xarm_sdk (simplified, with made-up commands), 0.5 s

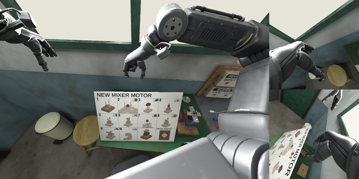R 399 -107 1154, -4 -3 -100, 50 87 -4, 29, tips 13 11 104, 13 67 105, 5 37 63, -8 34 55, -18 33 50. L 500 180 1218, 0 0 -100, -100 0 0, 81, tips 13 10 103, 18 -89 104, 3 -90 105, -11 -90 102, -24 -88 86. Base. Camera 129 -21 1391, 63 -21 -75, -31 -95 0
right.set_servo_cartesian([398.9, -107.4, 1153.8, -177.6, -1.0, 150.1])
right.set_gripper_position(305)
right.move_thumb(12.8, 10.7, 104.2)
right.move_index(13.1, 67.4, 105.3)
right.move_middle(5.3, 36.9, 62.6)
right.move_ring(-8.2, 34.3, 55.2)
right.move_little(-17.9, 32.5, 50.1)
left.set_servo_cartesian([500.1, 180.4, 1217.9, 179.8, -0.1, -89.9])
left.set_gripper_position(850)
left.move_thumb(12.6, 10.3, 103.3)
left.move_index(17.7, -89.0, 104.3)
left.move_middle(3.3, -89.5, 105.2)
left.move_ring(-10.5, -90.1, 102.1)
left.move_little(-23.7, -87.9, 85.7)
base.move(0.0, 0.0, 0.0)

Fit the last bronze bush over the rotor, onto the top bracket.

right.set_servo_cartesian([398.4, -108.7, 1153.9, -177.7, -1.1, 150.1])
right.set_gripper_position(309)
right.move_thumb(12.7, 10.6, 104.2)
right.move_index(13.1, 67.6, 105.3)
right.move_middle(5.3, 37.0, 61.9)
right.move_ring(-8.3, 34.1, 54.5)
right.move_little(-17.4, 32.6, 49.5)
left.set_servo_cartesian([499.6, 179.1, 1218.4, 179.9, -0.1, -89.9])
base.move(41.4, 63.1, -6.3)
